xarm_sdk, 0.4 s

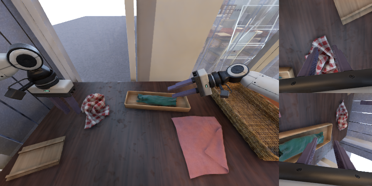R 514 -179 179, 16 81 -57, 11 55 82, 49. L 406 316 163, -1 0 -100, 0 100 0, 43. Base. Head 0 45. Camera 152 0 532, 71 0 -70, 0 -100 0
right.set_servo_cartesian([514.4, -179.3, 178.7, 124.5, -0.1, 168.5])
right.set_gripper_position(325)
left.set_servo_cartesian([405.9, 315.8, 162.6, 179.9, -0.4, -179.9])
left.set_gripper_position(284)
base.move(0.0, 0.0, 0.0)
head.move(-0.1, 44.6)

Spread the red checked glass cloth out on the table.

right.set_servo_cartesian([514.5, -179.5, 178.5, 124.5, -0.1, 168.4])
left.set_servo_cartesian([405.4, 314.5, 144.2, 179.9, -0.4, -167.9])
base.move(-0.1, 0.0, 0.0)
